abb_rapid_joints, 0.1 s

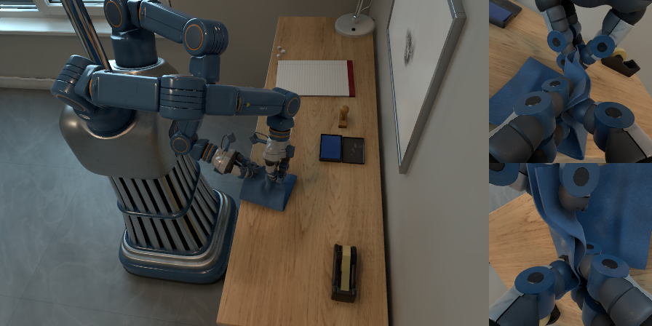R joints 16 69 32 83 -80 78 -13, 524 -187 893, -8 -42 -91, 37 83 -41, 0, tips 0 -5 116, 18 9 120, -18 8 119. L joints -27 90 14 105 26 -88 96, 445 -177 877, 92 -20 -32, 0 -85 53, 0, tips 0 7 114, 18 -6 119, -17 -6 118. Torso joints 256. Camera 632 -872 1811, -17 60 -78, 98 17 -9
T_ROB_R: MoveAbsJ [15.8,68.7,31.7,83.5,-79.8,77.7,-12.9], vmax, fine, tool0;
T_ROB_R: g_MoveTo 0.0;
T_ROB_R: Set_thumb [0.0,-4.9,116.0];
T_ROB_R: Set_index [17.6,8.7,119.9];
T_ROB_R: Set_middle [-17.8,7.8,119.5];
T_ROB_L: MoveAbsJ [-27.4,90.4,14.3,105.2,25.7,-88.2,96.0], vmax, fine, tool0;
T_ROB_L: g_MoveTo 0.0;
T_ROB_L: Set_thumb [0.0,6.8,114.4];
T_ROB_L: Set_index [18.1,-6.3,118.8];
T_ROB_L: Set_middle [-17.3,-6.4,118.5];
Set_torso [256.4];

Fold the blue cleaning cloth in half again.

T_ROB_R: MoveAbsJ [9.8,74.4,28.0,76.7,-80.3,83.4,-12.0], vmax, fine, tool0;
T_ROB_R: Set_thumb [0.0,6.6,107.9];
T_ROB_R: Set_index [15.7,0.0,115.3];
T_ROB_R: Set_middle [-14.8,-0.8,115.1];
T_ROB_L: MoveAbsJ [-23.9,90.9,16.1,105.8,24.6,-87.8,101.4], vmax, fine, tool0;
T_ROB_L: Set_thumb [0.0,-1.2,108.9];
T_ROB_L: Set_index [15.5,-0.2,115.8];
T_ROB_L: Set_middle [-15.3,0.4,114.7];
